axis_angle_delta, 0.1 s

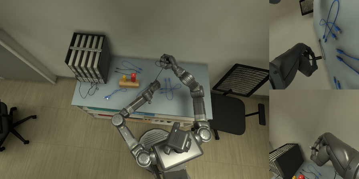R 609 -102 494, 59 66 -46, 80 -42 42, 0, tips 17 34 107, 19 55 108, 7 45 62, -10 43 56, -22 42 51. L 608 -113 126, 81 -17 -55, 16 98 -7, 0, tips 17 -37 105, 20 -51 108, 6 -45 63, -10 -42 56, -22 -42 51. Base. Camera 167 253 1354, 33 -13 -93, -35 -94 1

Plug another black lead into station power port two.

right position: 0.4 -3.9 -5.1; rotation: 0.33 0.92 0.21 2.4; gripper: 0.0; thumb: 0.0 0.5 -0.2; index: 0.1 -0.6 -0.4; middle: 0.0 -0.1 0.1; ring: 0.0 0.0 0.0; little: 0.0 0.0 0.0
left position: -1.3 0.1 1.1; rotation: -0.04 0.88 0.47 13.7; gripper: 0.0; thumb: 0.1 -1.1 -0.6; index: 0.1 1.1 -0.7; middle: 0.0 0.0 0.0; ring: -0.1 0.1 0.1; little: 0.0 0.0 0.0
base: 0.0 0.0 0.0
